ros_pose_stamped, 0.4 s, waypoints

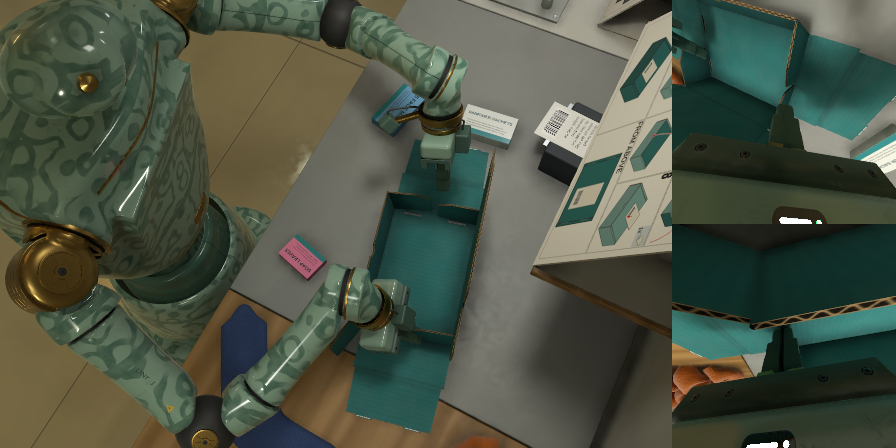R 594 -154 21, 49 0 -87, -1 100 0, 2. L 597 97 102, 14 -39 -91, 3 92 -38, 0. Base. Camera 636 -414 1161, -18 35 -92, 97 23 -10
right_pose: {position: {x: 0.5941, y: -0.1535, z: 0.0212}, orientation: {x: -0.004, y: 0.967, z: -0.001, w: 0.255}}
right_gripper: {position: 0.0024}
left_pose: {position: {x: 0.5965, y: 0.0969, z: 0.1019}, orientation: {x: 0.002, y: 0.978, z: -0.197, w: 0.071}}
left_gripper: {position: 0.0000}
base: {forward: 0.0000, left: 0.0000, turn_left: 0.000}

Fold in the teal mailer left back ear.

right_pose: {position: {x: 0.5941, y: -0.1542, z: 0.0191}, orientation: {x: 0.005, y: 0.968, z: 0.033, w: 0.248}}
right_gripper: {position: 0.0000}
left_pose: {position: {x: 0.5875, y: 0.1865, z: 0.0858}, orientation: {x: 0.007, y: 0.963, z: -0.268, w: 0.021}}
base: {forward: 0.0000, left: 0.0001, turn_left: 0.000}
